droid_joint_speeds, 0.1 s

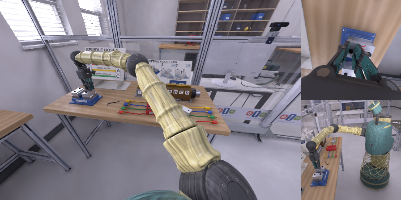R joints 113 19 59 50 121 88 -8, 989 -184 112, 0 0 -100, -54 84 0, 18. Torso joints 415. Base. Head -42 34. Camera 116 -59 483, 62 -56 -56, -67 -74 0

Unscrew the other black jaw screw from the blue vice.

[0.09, 0.00, -0.18, 0.08, 0.15, -0.14, 1.93, 0.84, 0.000, 0.000, 0.000, 0.00, 0.00, 0.00]
